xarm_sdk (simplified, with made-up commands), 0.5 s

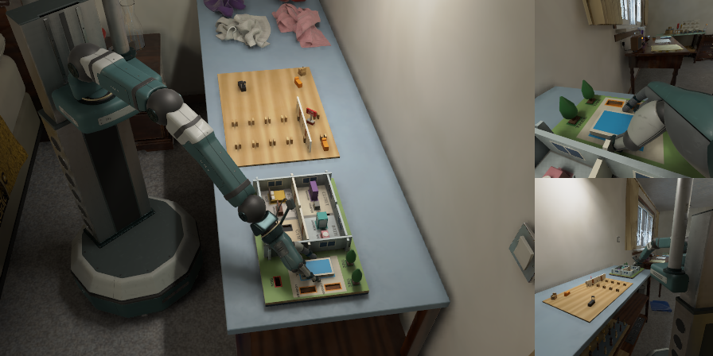R 888 124 37, 44 57 -69, 79 -61 0, 37, tips 16 12 125, 14 84 126, 6 45 63. Base. Camera 1364 -521 1214, -50 48 -72, 69 72 0
arm.set_servo_cartesian([888.1, 123.6, 36.8, 179.7, -46.2, 52.5])
arm.set_gripper_position(329)
arm.move_thumb(15.7, 12.2, 125.0)
arm.move_index(14.0, 83.8, 125.6)
arm.move_middle(6.4, 44.8, 62.6)
base.move(0.0, 0.0, 0.0)

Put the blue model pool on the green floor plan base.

arm.set_servo_cartesian([887.3, 123.2, 81.5, 179.7, -46.3, 52.7])
arm.set_gripper_position(393)
arm.move_thumb(16.6, 4.9, 123.5)
arm.move_index(14.0, 83.6, 125.8)
arm.move_middle(6.4, 44.9, 62.6)
